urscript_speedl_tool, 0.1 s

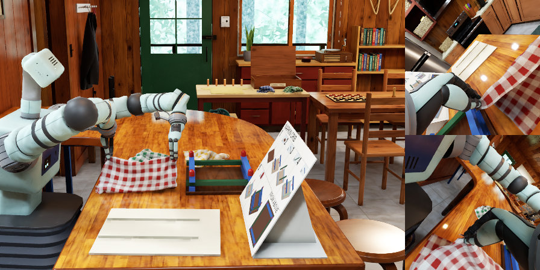R -330 511 1730, 0 100 1, 3 -1 100, 0, tips 10 31 106, 17 39 104, 5 42 106. L -100 512 1723, 0 100 0, -1 0 100, 0, tips 12 -33 105, 19 -41 105, 5 -41 105. Base. Camera 1626, 0 24 97, 100 0 0

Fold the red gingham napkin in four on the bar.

speedl(in_tool([0.004, -0.056, -0.102, 0.00, 0.00, 0.00]), a=5) # right
rq_move(255) # right
set_thumb([0.000, 0.000, 0.000]) # right
set_index([0.000, 0.000, 0.000]) # right
set_middle([0.000, 0.000, 0.000]) # right
speedl(in_tool([0.007, -0.050, -0.101, -0.07, -0.01, 0.07]), a=5) # left
rq_move(254) # left
set_thumb([0.000, 0.000, 0.000]) # left
set_index([0.000, 0.000, 0.000]) # left
set_middle([0.000, 0.000, 0.000]) # left
set_base([0.000, 0.000, 0.00])
